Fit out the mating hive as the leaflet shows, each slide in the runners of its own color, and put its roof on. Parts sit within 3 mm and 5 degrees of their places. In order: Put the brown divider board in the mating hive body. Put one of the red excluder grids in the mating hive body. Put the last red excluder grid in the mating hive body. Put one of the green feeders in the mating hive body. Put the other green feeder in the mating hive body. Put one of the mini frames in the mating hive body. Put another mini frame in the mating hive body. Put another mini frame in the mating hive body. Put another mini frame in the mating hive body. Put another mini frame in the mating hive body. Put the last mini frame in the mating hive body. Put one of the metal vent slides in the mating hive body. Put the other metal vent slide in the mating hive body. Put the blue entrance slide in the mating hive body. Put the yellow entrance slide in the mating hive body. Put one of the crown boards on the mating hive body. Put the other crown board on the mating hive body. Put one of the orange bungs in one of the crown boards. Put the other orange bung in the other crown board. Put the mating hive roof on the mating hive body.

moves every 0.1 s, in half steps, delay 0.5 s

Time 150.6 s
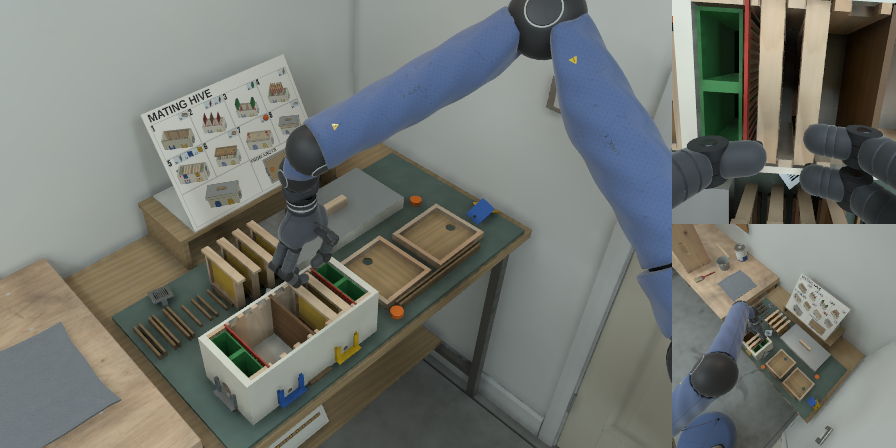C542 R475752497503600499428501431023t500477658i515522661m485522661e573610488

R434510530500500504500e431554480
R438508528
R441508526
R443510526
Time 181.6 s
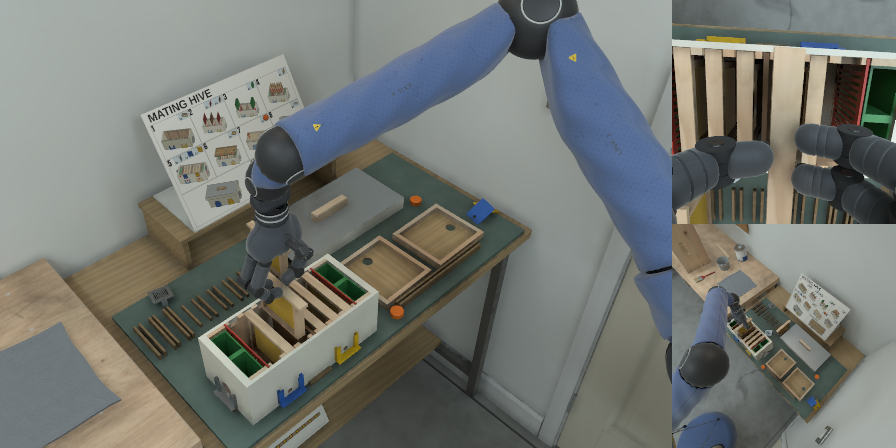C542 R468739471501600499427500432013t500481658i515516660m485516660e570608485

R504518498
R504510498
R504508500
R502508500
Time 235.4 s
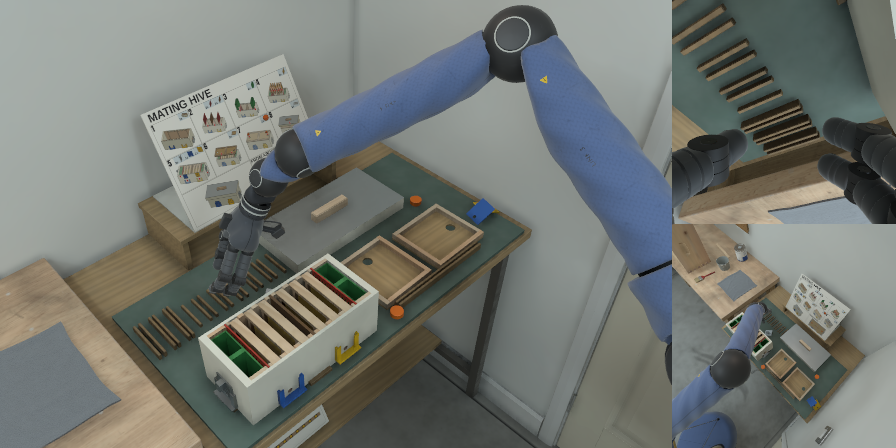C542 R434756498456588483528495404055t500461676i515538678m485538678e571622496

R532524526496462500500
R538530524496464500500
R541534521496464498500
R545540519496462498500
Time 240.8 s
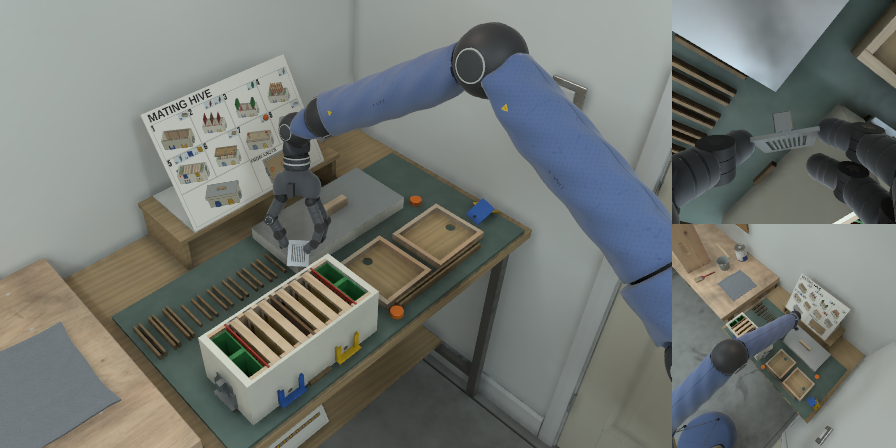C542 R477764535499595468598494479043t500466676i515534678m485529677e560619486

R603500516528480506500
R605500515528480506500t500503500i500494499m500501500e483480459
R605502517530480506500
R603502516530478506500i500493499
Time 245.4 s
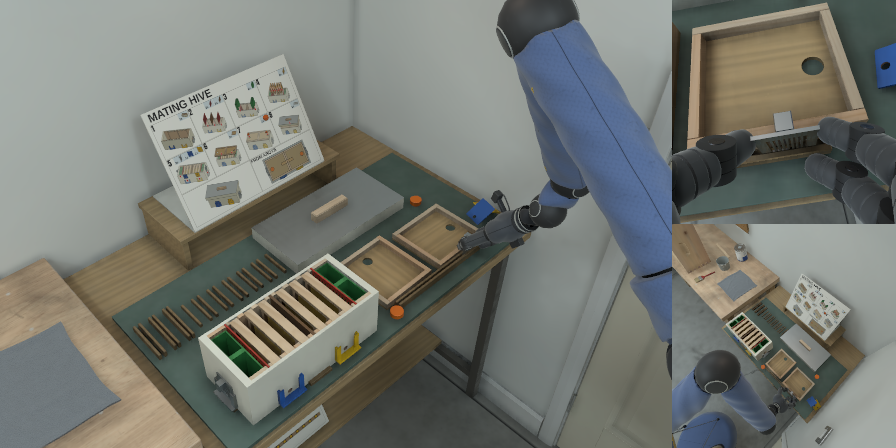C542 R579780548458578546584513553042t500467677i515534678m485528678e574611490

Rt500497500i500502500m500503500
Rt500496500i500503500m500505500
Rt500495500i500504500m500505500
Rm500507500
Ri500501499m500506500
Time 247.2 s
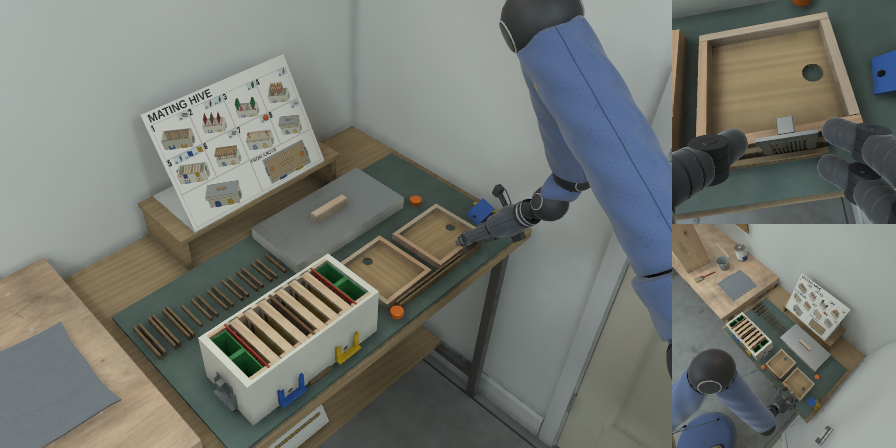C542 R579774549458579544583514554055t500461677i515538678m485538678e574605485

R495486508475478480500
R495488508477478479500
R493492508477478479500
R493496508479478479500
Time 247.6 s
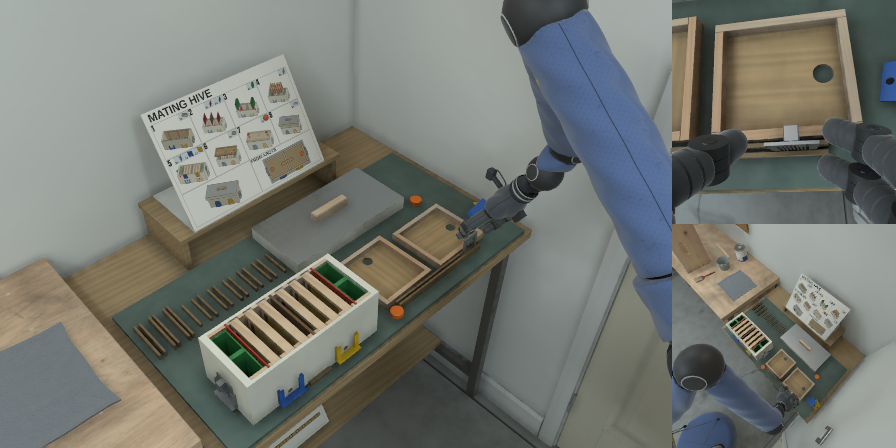C542 R578769550463590521575516564055t500461677i515538678m485538678e572601480

R493498508479478477500
R493500508481478477500
R490502507480478475500
R492504506482478475500
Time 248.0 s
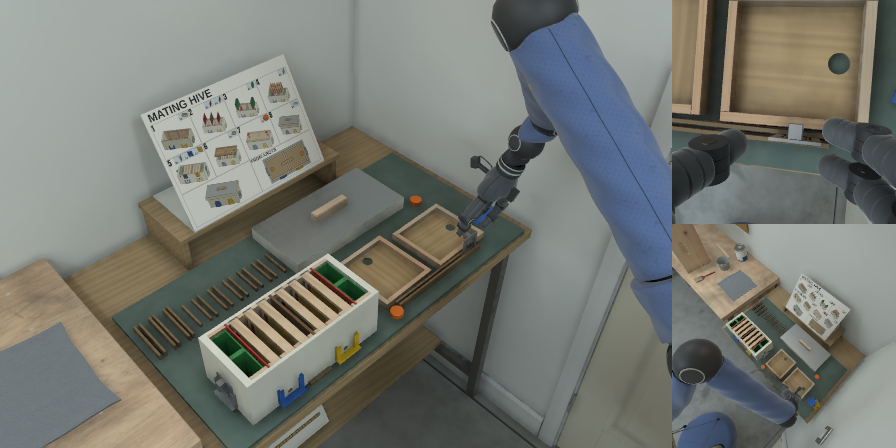C542 R577767551473596502567517572055t500461677i515538678m485538678e568604479

R492508506484478475500
R490510507484478475500
R490512505484478473500
R492514504486480473500
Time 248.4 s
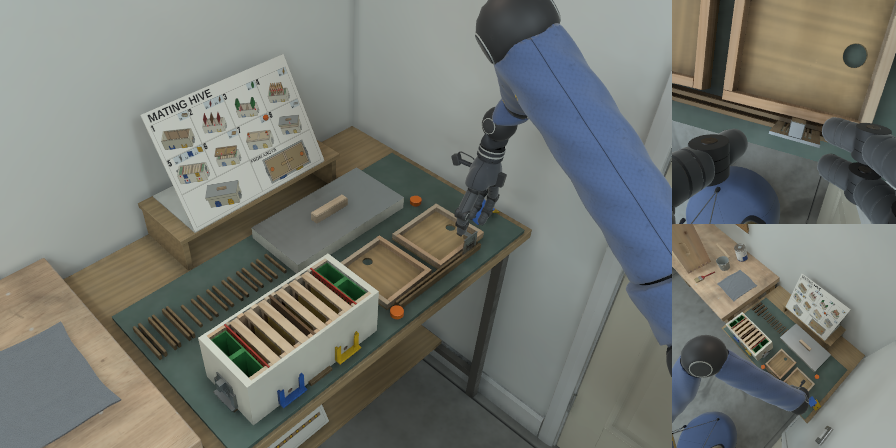C542 R576767553491598485558518580055t500461677i515538678m485538678e562610480

R494514504489482477500
R494510502491484483500
R498504502495490488500
R500500502498494492500
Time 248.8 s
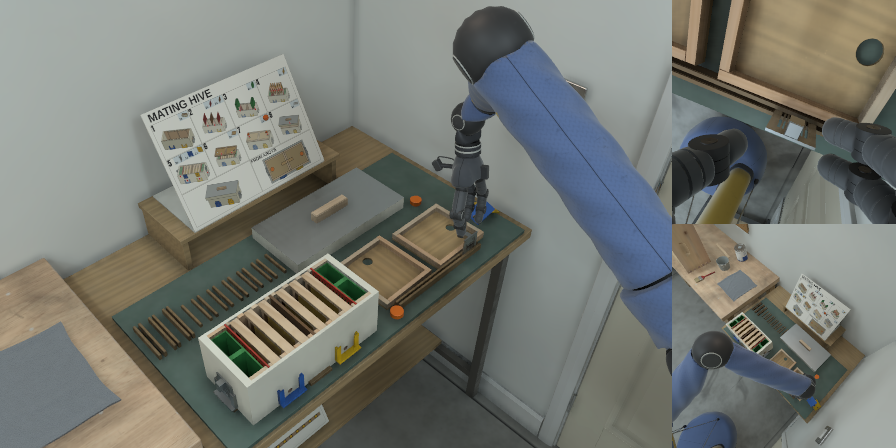C542 R574770554513595473547518586055t500461677i515538678m485538678e554620482

hold
hold
hold
Rt500505499i500496500m500496500
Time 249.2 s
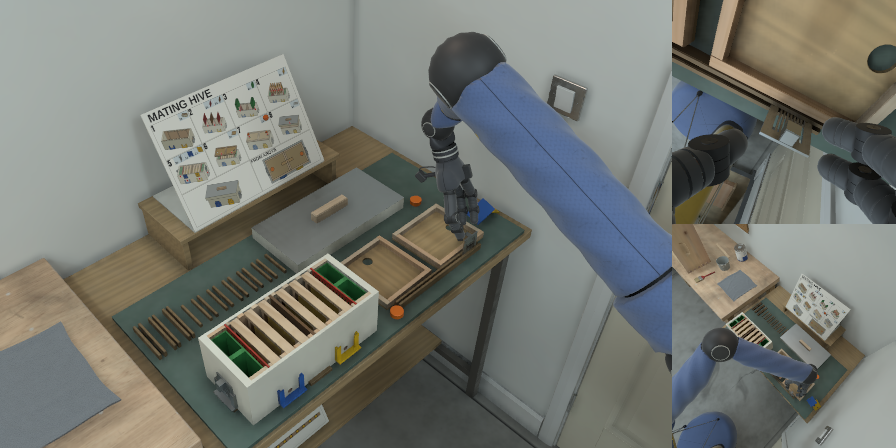C542 R573773555533589469539518591055t500461677i515538678m485538678e547628481

R502500498t500513499i500489500m500488500
R502500500502500502500i500489500
Rt500512500i500489500m500488500
R504498500502498502500t500506500i500489500m500490500
R504500500502498502500t500504500i500496500m500495500
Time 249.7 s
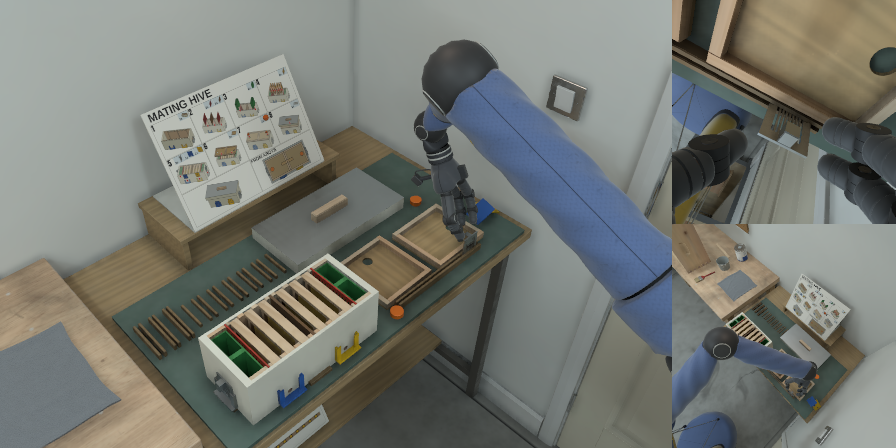C542 R573773555534588469538518591055t500461677i515538678m485538678e546629481

R502500500504500504500t500504500i500496500m500495500
R502500500t500501500i500499500m500499500
R504502500502500502500t500504499i500497499m500497499
R504504500t500501500i500501500m500499500
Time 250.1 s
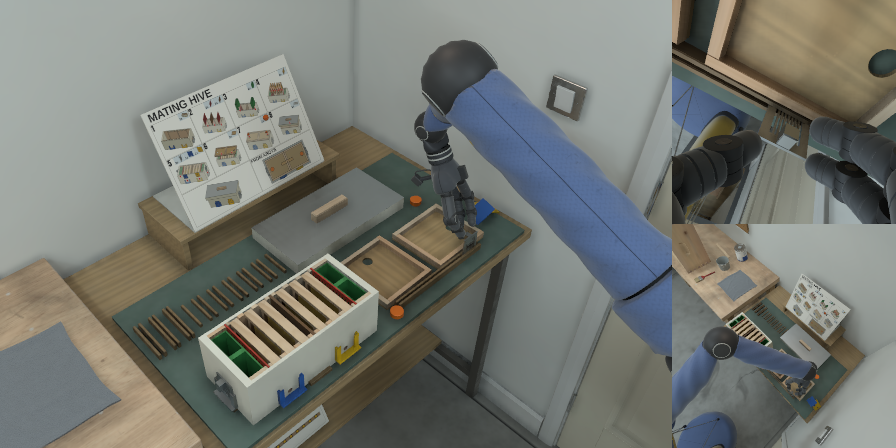C542 R573773555534589469537517591029t500475676i515526678m485525678e546629481

R502508500t500503499i500498499m500497499
R502512500t500500501i500499501m500500501
R504514498t500501500i500499500m500499500
R504512498t500504498i500497499m500497499
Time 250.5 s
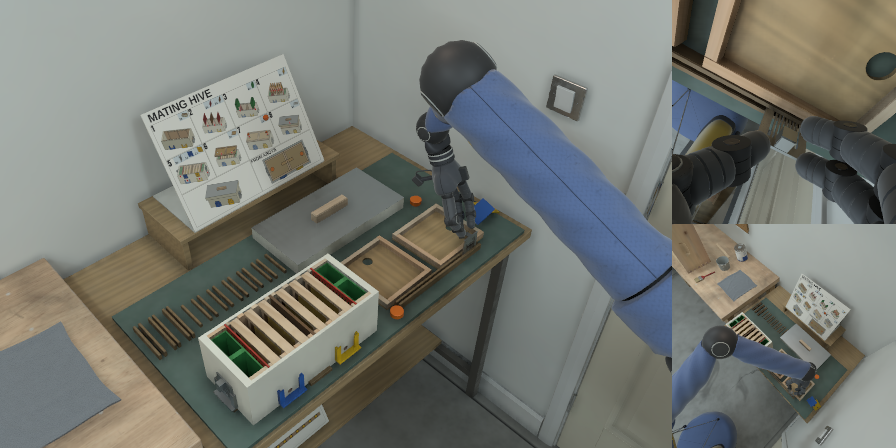C542 R573774556532590471537516592020t500478676i515521678m485520678e545629480

R506510496t500499500i500499500m500501500
R508506494t500499501
R508504494m500502501
R506502496
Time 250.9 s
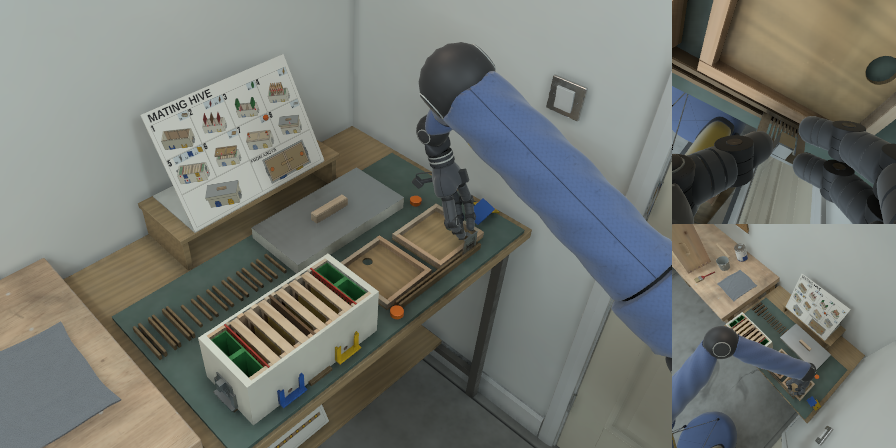C542 R573777556532590472537516592017t500480676i515520678m485519678e545631481

R506500496
hold
Rt500497501
hold
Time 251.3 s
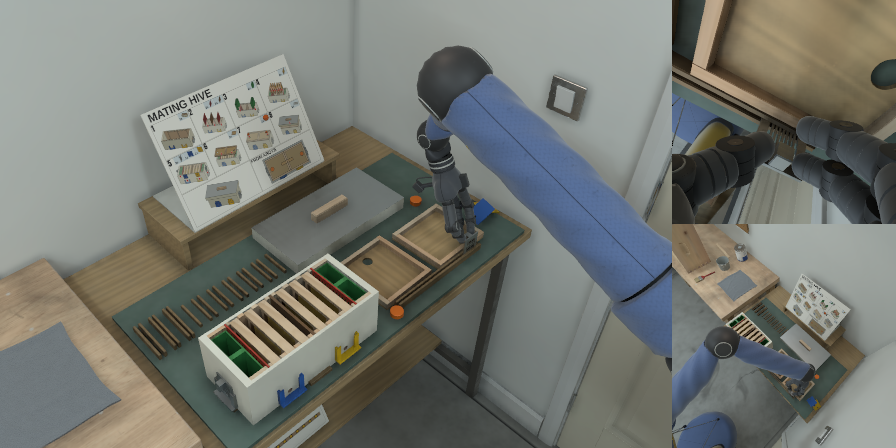C542 R574779555532590472537516592016t500480676i515519678m485519678e544631481

Rt500502501i500497501m500496500
Rt500504501i500496501m500495500
Ri500495500m500495500
Rt500505500i500494500m500495500
Rt500501500i500494500m500500499
Ri500494500
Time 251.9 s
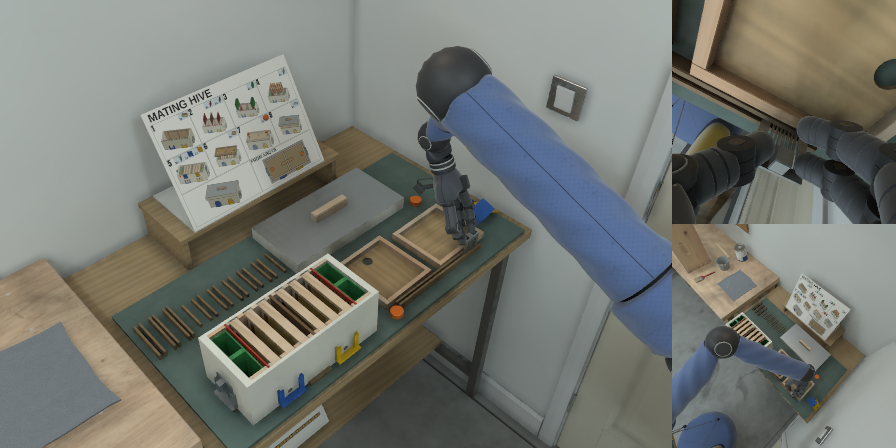C542 R574779555532590472537516592015t500482676i515519678m485519678e544631481

Rt500501499i500497499m500498499
Rt500505498i500498498m500494498
Rt500508497i500496498m500491498
Rt500511496i500495498m500490497
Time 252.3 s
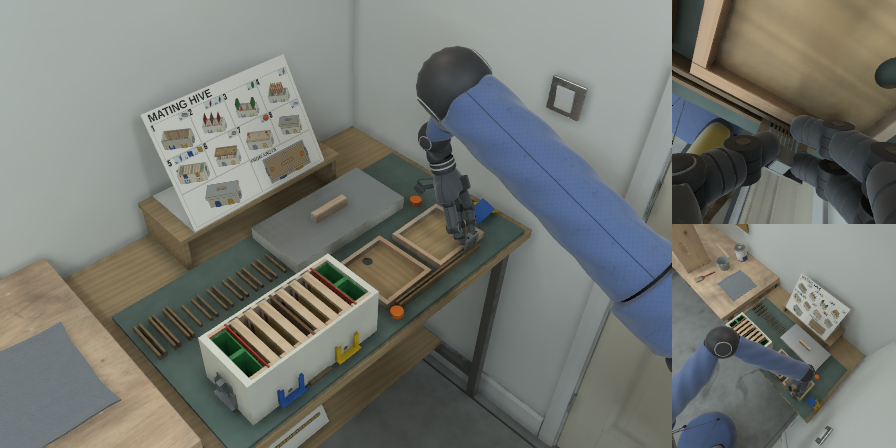C542 R574779555532590472537516592006t500486677i515511679m485516679e544631481

Rt500507497i500498499m500493498
R504492500t500504498i500502500m500494498
R502486500t500503499
R502474500
R498464500
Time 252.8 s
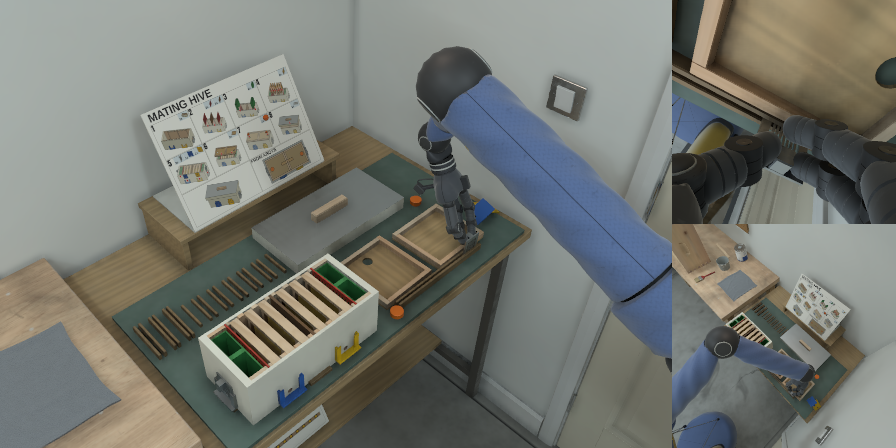C542 R574780554532590472537516592002t500487676i515507677m485515678e544632481

R490458495500508502500
R477458485500518502500
R466464476500528500500
R458472471498534500500
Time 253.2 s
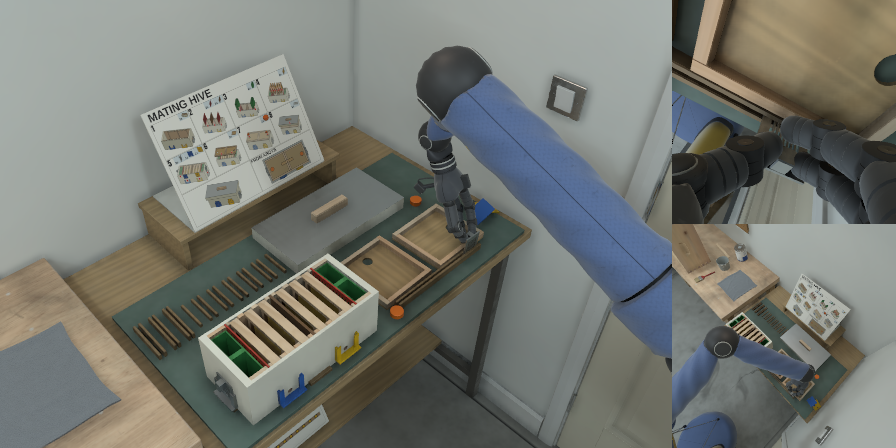C542 R574778555532590472537516592002t500487676i515508676m485516679e544630480

R454480467498538500500t500505498i500499500
R452486467498540500500m500493498
R452488465498540500500t500506497i500498499m500492497
R452490467498538502500t500507497i500498499m500491497
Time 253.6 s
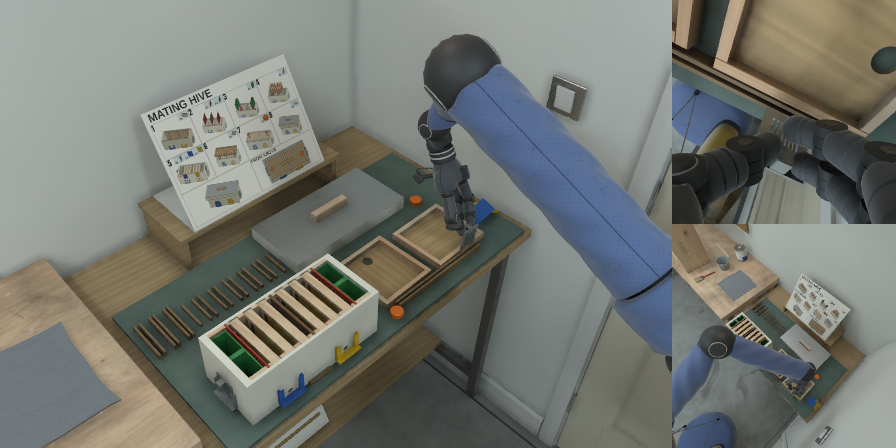C542 R569769552528591469547515587003t500487677i515508677m485516679e549622479

R454494467498538502500t500508497i500497499m500490497
R454494467498538500500i500497499m500489496e544494525
R454494465500538500500t500508497
R452494465500538502500
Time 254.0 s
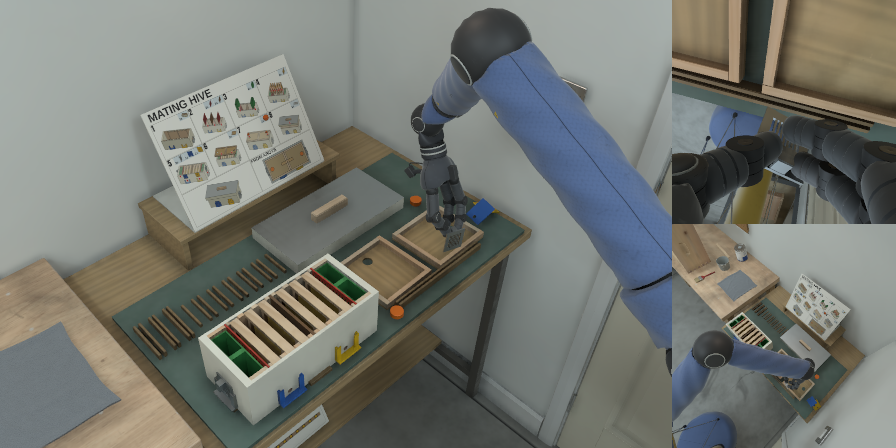C542 R559766545520590462567516572002t500487676i515508676m485516679e561614483

R452494465498538502500
R454494465498538502500
R452494465500540502500
R452492465500540502500
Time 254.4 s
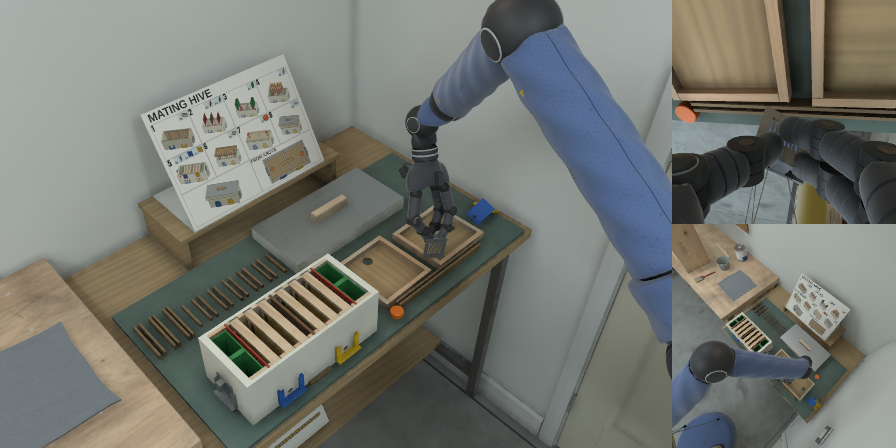C542 R548765538509590457585516550000t500488676i515505675m485516679e570609485

R454492465498538502500
R452494465498538502500
R452494465500538502500
R452494465500538502500
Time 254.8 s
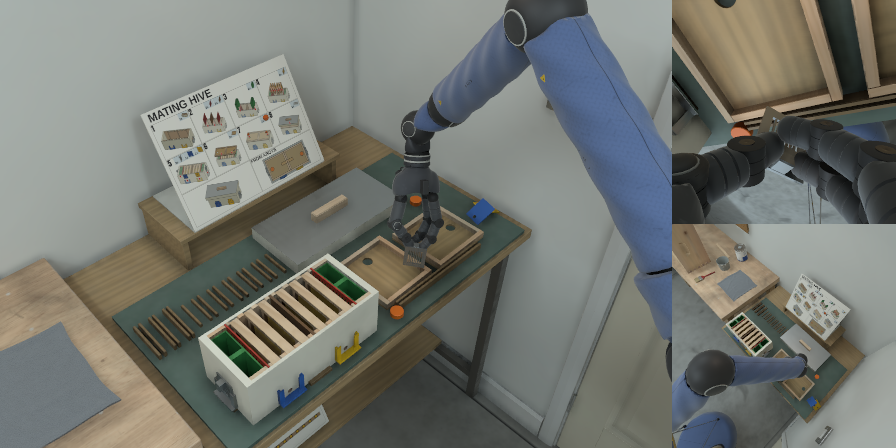C542 R537765530496589455596517524000t500488676i515504675m485516679e579604487

R454494465500536502500
R454494465500532500500
R458496465500524500500
R462500466500518502500
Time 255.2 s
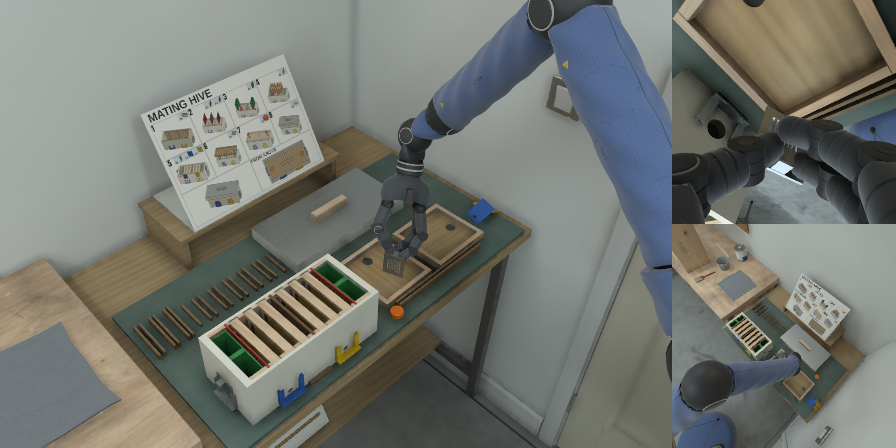C542 R526764523483589458598517495000t500488676i515504675m485516679e587601488

R472502474500510502500t500506498i500501501
R481500481500504500500t500503499i500503501m500492497
R491498491500502500500t500502499
Ri500503501
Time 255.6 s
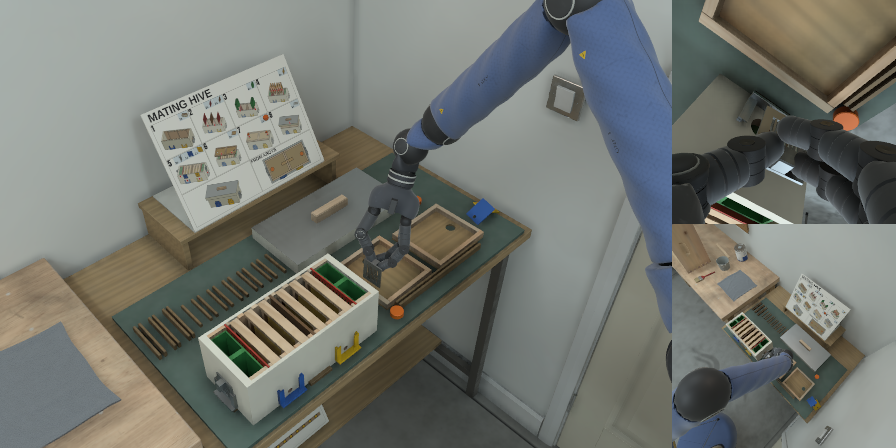C542 R515763516473589463594517471000t500488676i515504675m485516679e590598488

hold
Rm500493498
hold
hold
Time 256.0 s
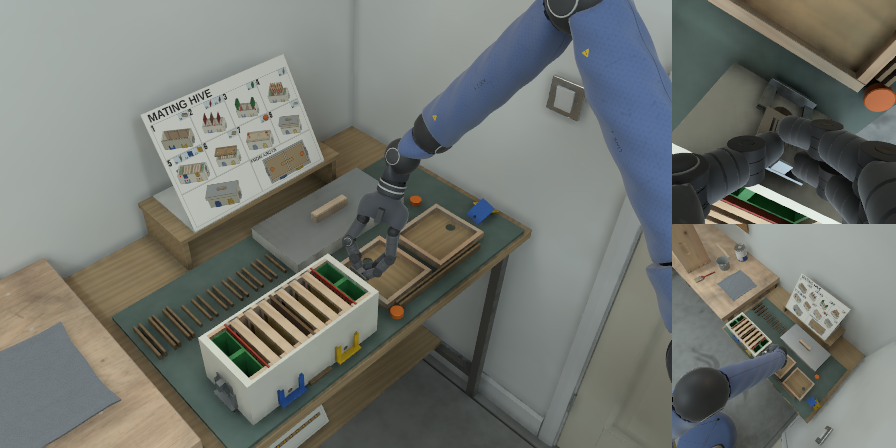C542 R509764511470589465592517465001t500488677i515506676m485516679e590598487

hold
hold
R504496498
hold
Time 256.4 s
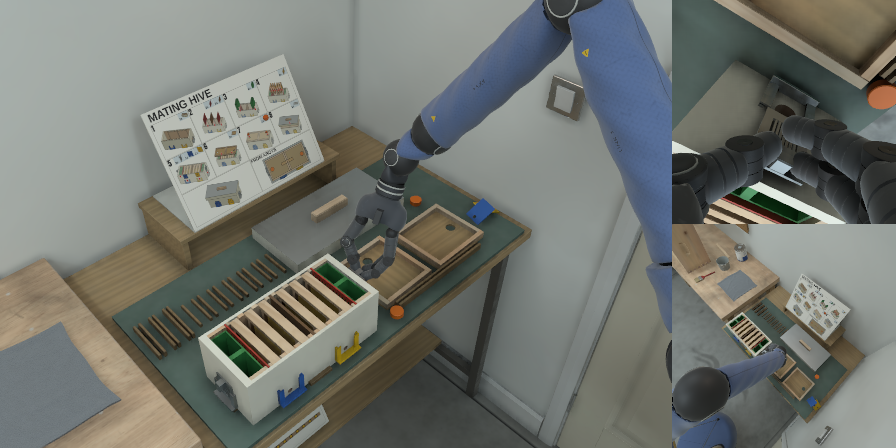C542 R509764511470589465592517465003t500487677i515508677m485515679e590598487

hold
hold
R502498500
R500498500498500502500
R498500498494500504500
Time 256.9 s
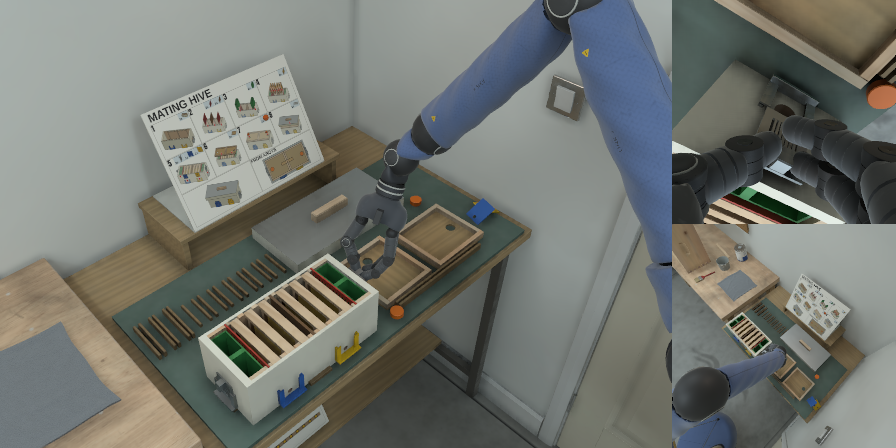C542 R509764510470589465592517465003t500487677i515508677m485515679e590598487

R498500498492498504500
R498502500492498504500
R498504498494500504500
R498506496496500502500
R500508498
R500510498500500498500e478520507
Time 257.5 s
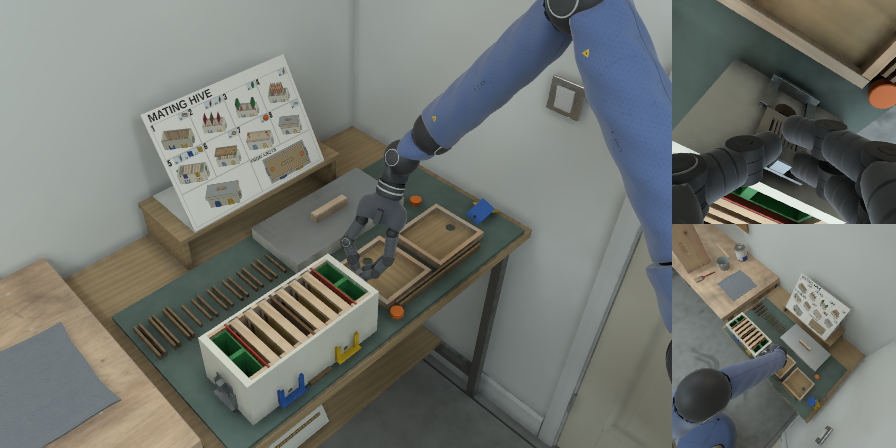C542 R509765510469587463592518464003t500487677i515508677m485515679e591600490

R500514498502500498500e474518504
R500518498504500496500e474518504
R500522498506500496500
R500524498
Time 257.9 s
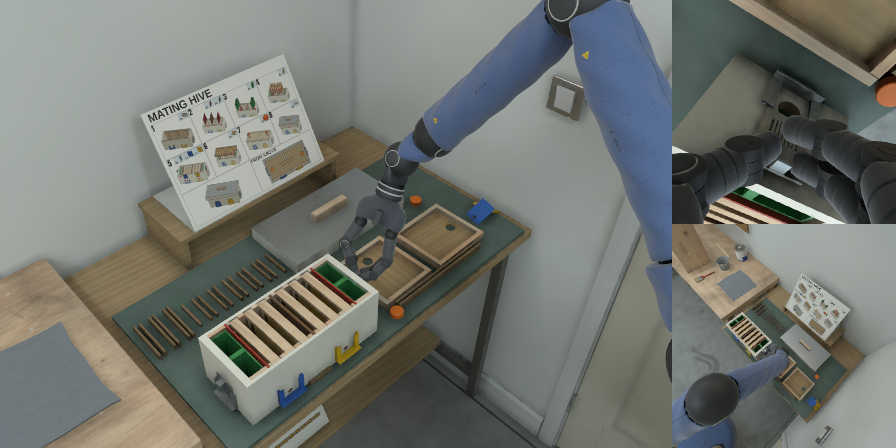C542 R508766510467585459592518464003t500487677i515508677m485515679e592603493

R502524498
R502518498
R502510500
hold
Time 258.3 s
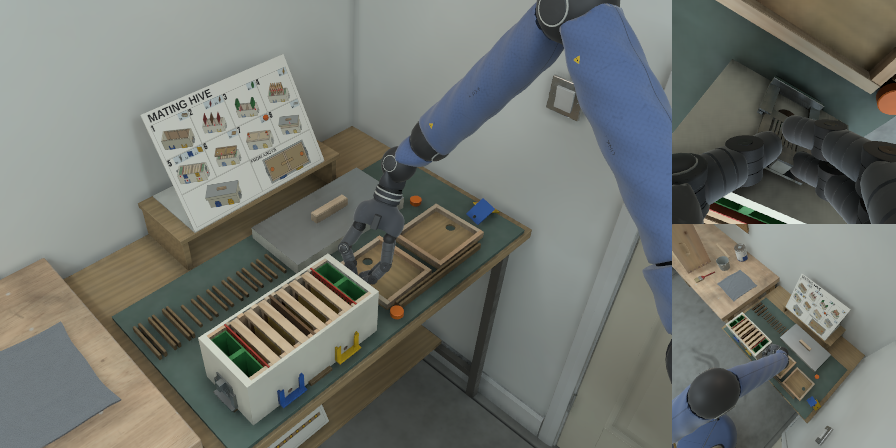C542 R508770510469587461592516465003t500487677i515508677m485515679e587605492

R502498498
R502498498
hold
Rt500503499m500495498
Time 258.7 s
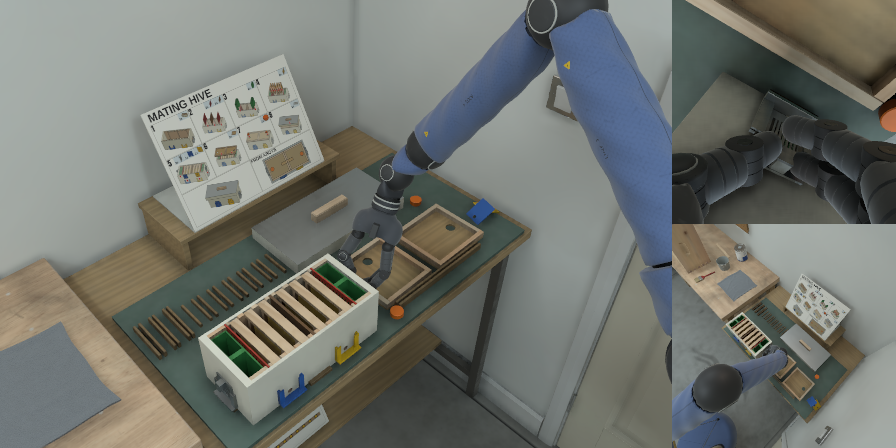C542 R507775510470587462592516465003t500487677i515508677m485515679e586608493

Rt500501500m500498500
Rt500499500i500501500m500501500
Rt500498500i500503500m500502500
Rt500496500i500504500m500503500
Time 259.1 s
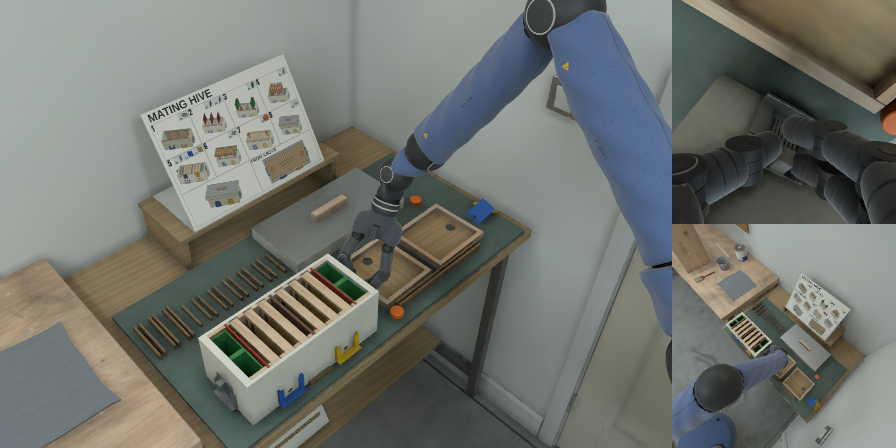C542 R508776510470587462592516465003t500487677i515508677m485515679e585608493

Rt500495500i500505500m500504500
Rt500493500i500508501m500505499
Rt500492500i500507501m500501499
R502496498500500500500
Rt500493501i500503501
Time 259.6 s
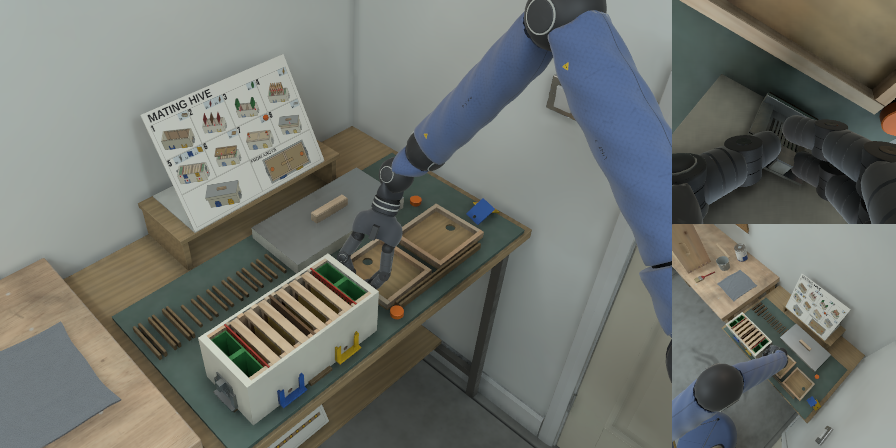C542 R508776510470587462592516465005t500486677i515509677m485517679e585608493

R500496498
R500496500t500495502
R502492500
R506480504
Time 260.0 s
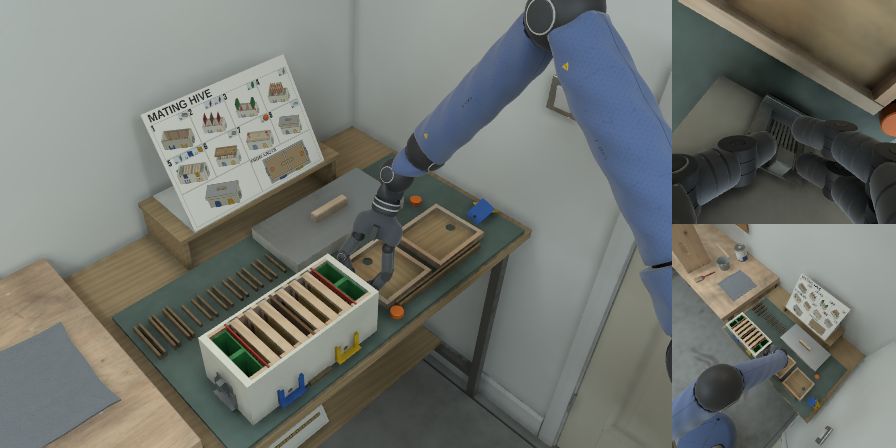C542 R508776510470587462592516465015t500481675i515517677m485521678e585608493

R510466507
R515452509t500499501
R517444511t500503500
R515454509
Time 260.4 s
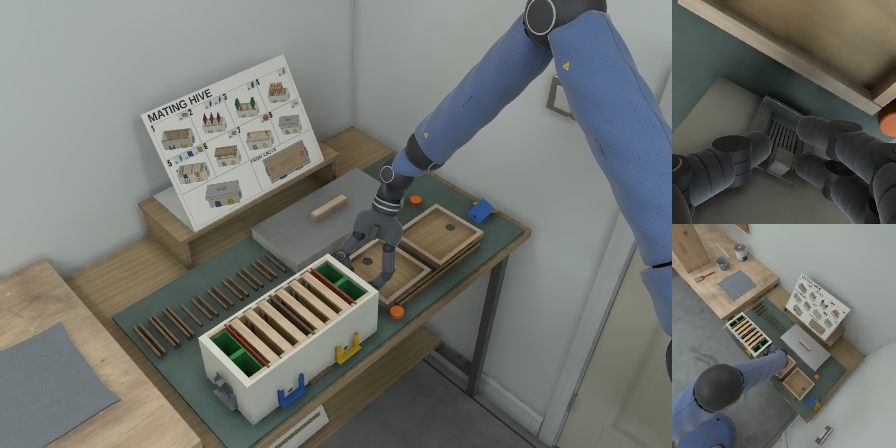C542 R508776510470587462592516465019t500478676i515519678m485520678e586608493

R510470505t500503499
R504486502
hold
hold
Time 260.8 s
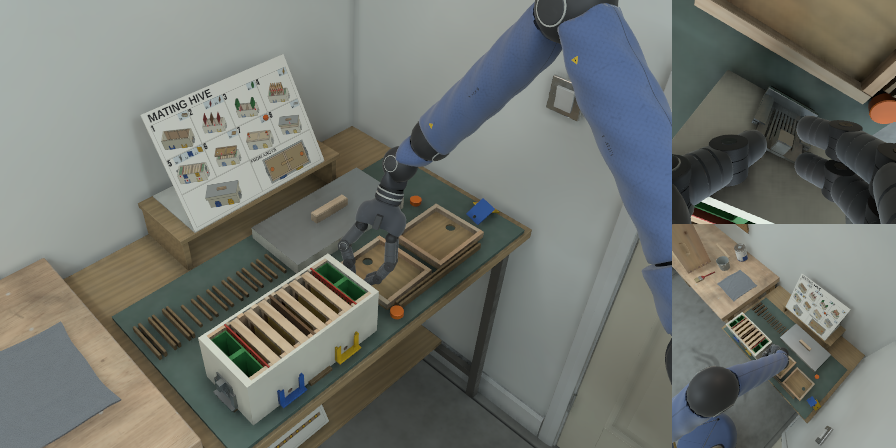C542 R510767512470587462592516465021t500476677i515519678m485520678e590602491

hold
R508496503500496500500t500496500i500505500m500504500
R517498511502488498500t500488500i500513500m500512500
R530502524504478498500t500482500i500518500m500518500
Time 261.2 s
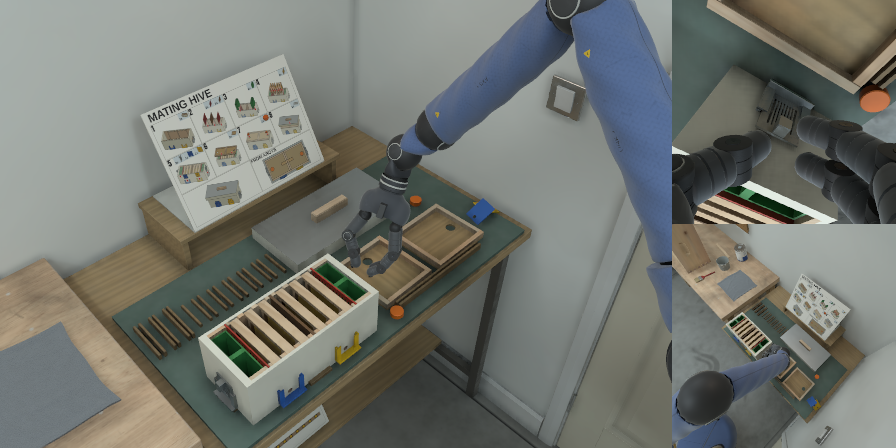C542 R511763513470587462592516465018t500479677i515519678m485520678e592600490

R538504534504470498500
R545504539504466498500t500492500
R549504541506464496500
R549502541506462496500
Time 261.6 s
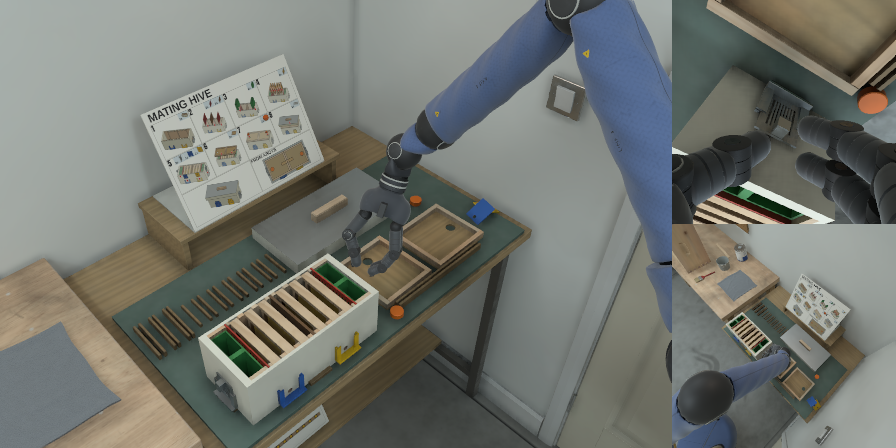C542 R513763515472588461594516469026t500475677i515523678m485523678e591600489

R549502541506462496500
R549504541506462496500
R551506541506464496500
R549506543506464496500
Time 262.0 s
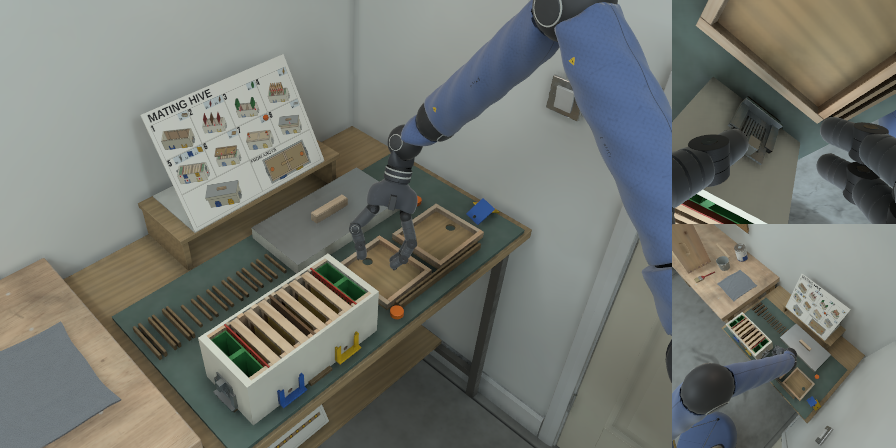C542 R522765523483590459599515493054t500461677i515537678m485538678e584602488

R549504543506462496500
R549504541506462496500
R549504539506462496500
R551504539508464496500
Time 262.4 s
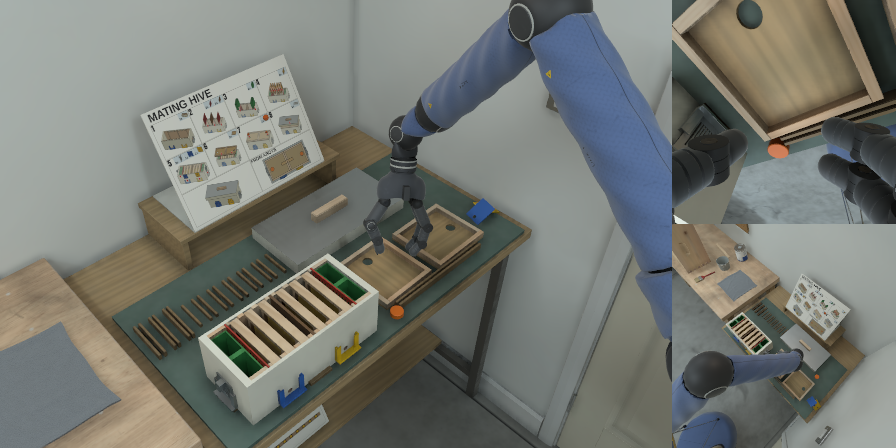C542 R532767532497592460597512521055t500461677i515538678m485538678e575606486

R549504541508464496500
R549502541506462498500
R549504541506462498500
R551506539506462500500
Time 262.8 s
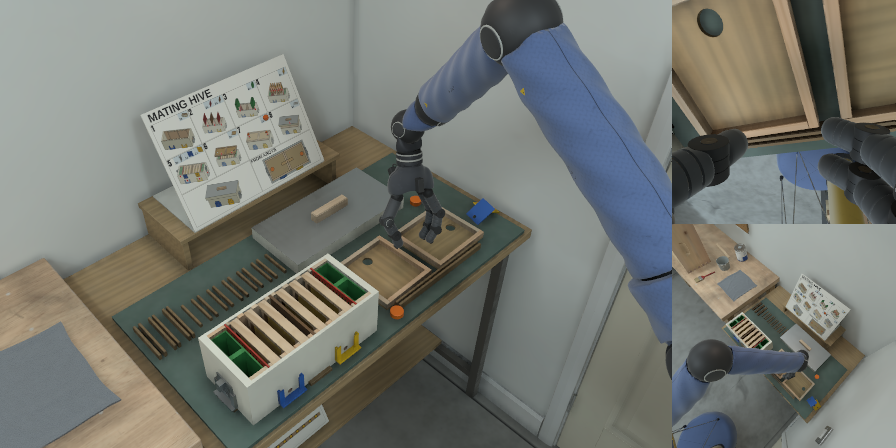C542 R543768542510593465588508547055t500461677i515538678m485538678e564610483

R553504539506464500500e453546493
R553504541506464502500
R551504541508462503500
R551504539506462504500
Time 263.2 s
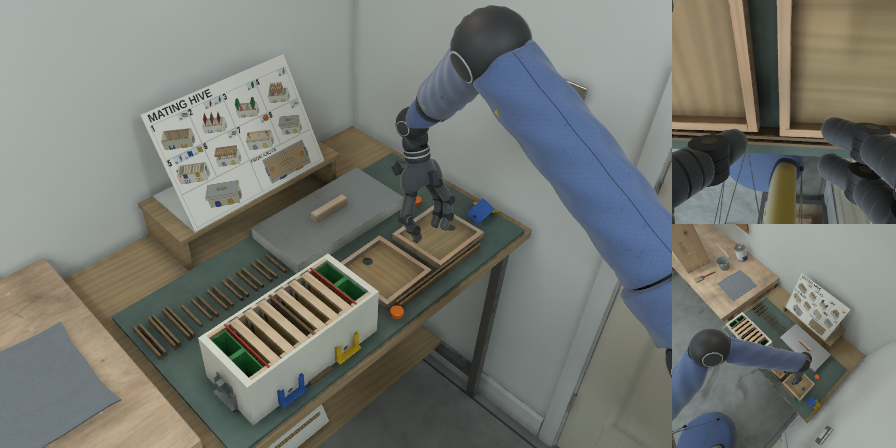C542 R553770551520594473571504570055t500461677i515538678m485538678e553616478

R553504539506464504500
R551506541506464504500
R553504541508462503500
R553502541506462504500
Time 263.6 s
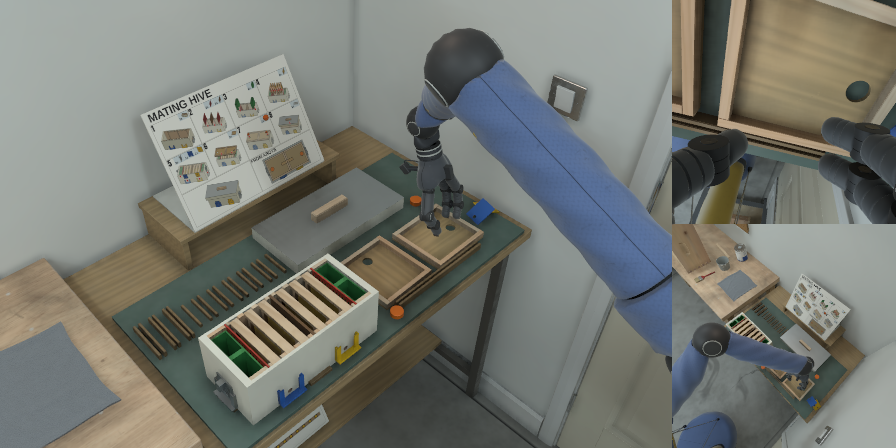C542 R564772561525595484549502587055t500461677i515538678m485538678e544623475

R551504539506462504500
R553506541506464504500
R553506541506464504500
R553504541506462504500
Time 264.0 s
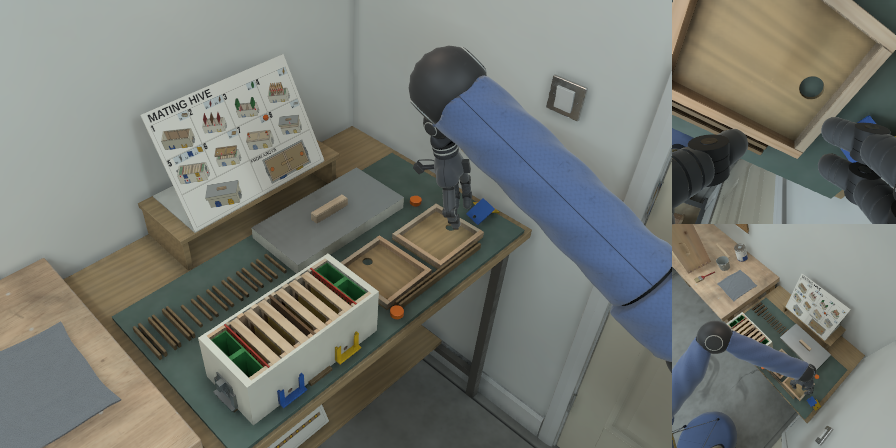C542 R574773570525597495523499597055t500461677i515538678m485538678e540630475

R553504539508464503500
R544502533506470502500
R536502526504474502500
R525500518504482502500
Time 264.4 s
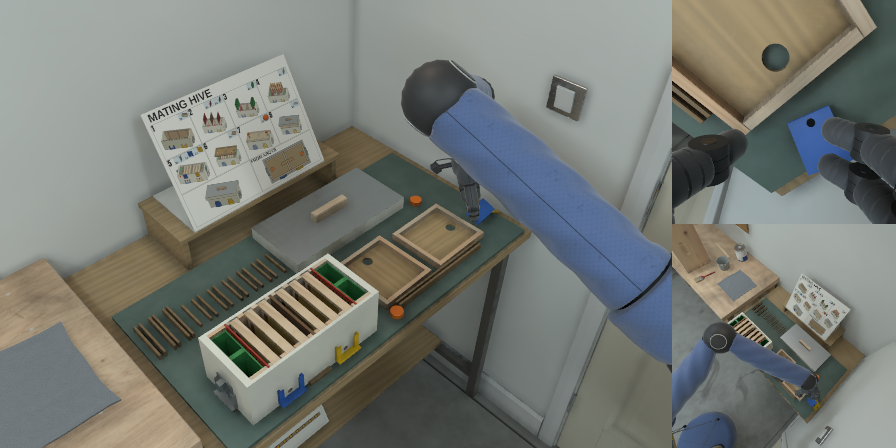C542 R585775580522597505496496600055t500461677i515538678m485538678e538637478

R517500511504490502500
R510498503
hold
R502498498500500500500
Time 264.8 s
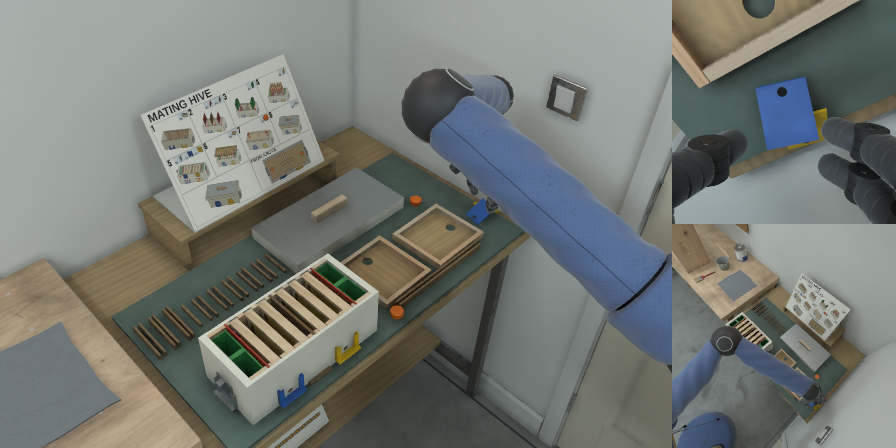C542 R594776587518597514473492596055t500461677i515538678m485538678e539642482

hold
hold
hold
R502504500
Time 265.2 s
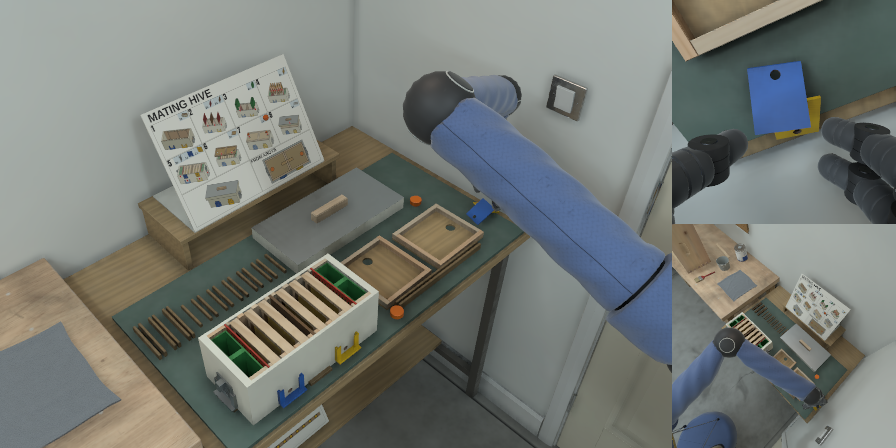C542 R596776589517597516468490594055t500461677i515538678m485538678e540643483

R504512500502502498500
R504518500502502496500
R504520500
R504518498
R502516498
R502510500
